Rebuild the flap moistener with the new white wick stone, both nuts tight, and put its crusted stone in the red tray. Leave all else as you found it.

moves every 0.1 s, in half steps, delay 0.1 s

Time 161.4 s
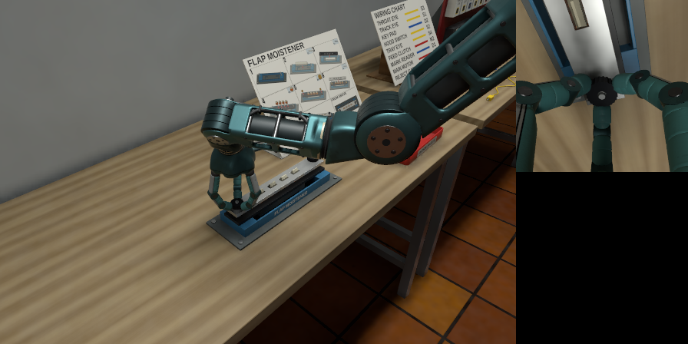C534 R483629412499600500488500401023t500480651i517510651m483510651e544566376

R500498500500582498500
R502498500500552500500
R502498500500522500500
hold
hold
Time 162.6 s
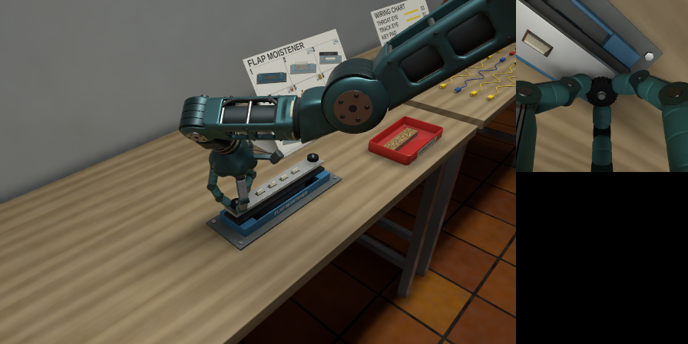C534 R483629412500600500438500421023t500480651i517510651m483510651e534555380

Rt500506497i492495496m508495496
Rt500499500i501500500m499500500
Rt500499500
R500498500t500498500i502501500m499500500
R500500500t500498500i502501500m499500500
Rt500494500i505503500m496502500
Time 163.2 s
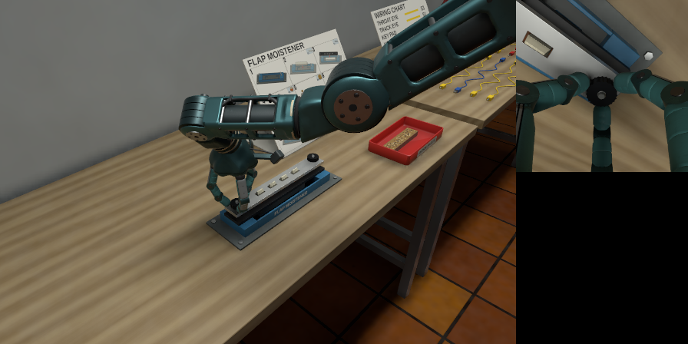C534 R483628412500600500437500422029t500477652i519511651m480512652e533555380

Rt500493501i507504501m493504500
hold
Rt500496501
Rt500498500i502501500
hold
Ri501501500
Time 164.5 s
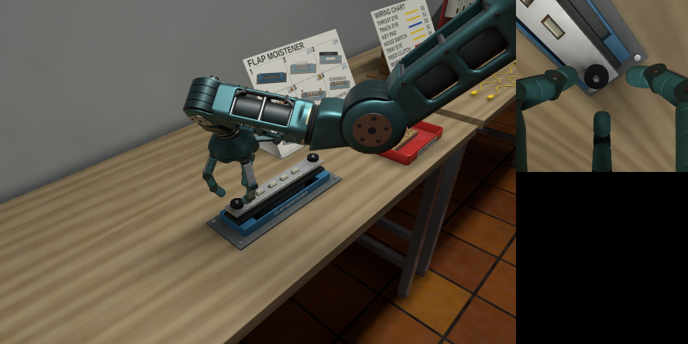C534 R485617409499600500460500408055t500464652i531518652m469518652e540563377

R552428446500444498500
R554430444500444498500
R550436448500448498500
R532458466500464498500
R514484486
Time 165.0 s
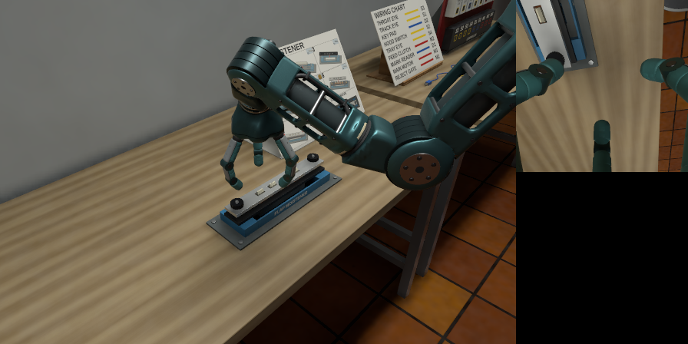C534 R498599396499600501509501400079t500452652i542524652m459524652e556575368

R502498498
hold
hold
hold
hold
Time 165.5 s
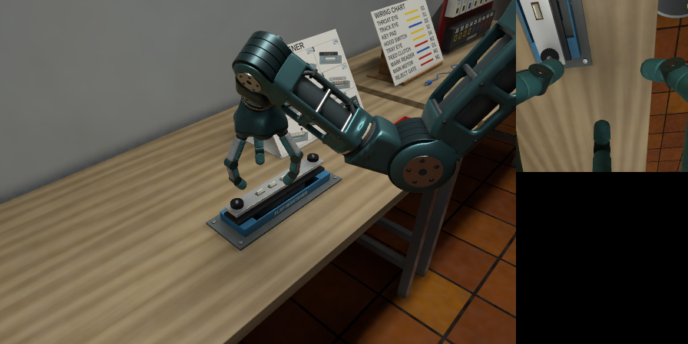C534 R498599395500600501511501401079t500452652i542524652m459524652e556575368

hold
hold
R500500500
hold
hold
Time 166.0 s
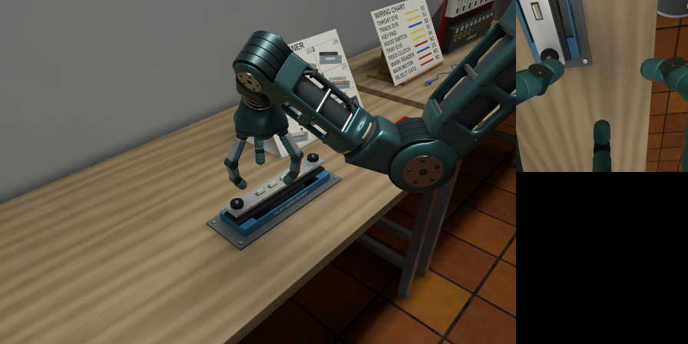C534 R498598395500600501511501401079t500452652i542524652m459524652e556575368

hold
hold
hold
hold
hold
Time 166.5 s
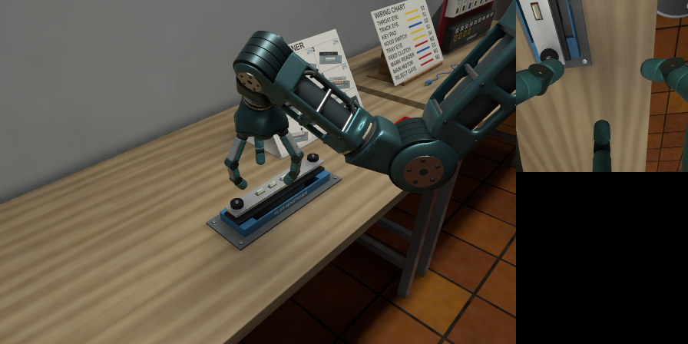C534 R498598395500600501511501401079t500452652i542524652m459524652e556575368

hold
hold
hold
hold
hold
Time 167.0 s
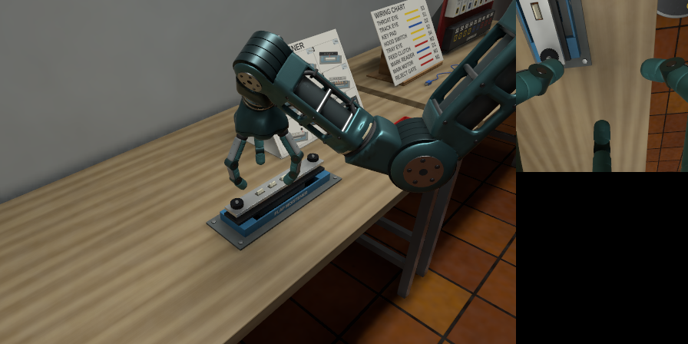C534 R498598395500600501511501401079t500452652i542524652m459524652e556575368

done
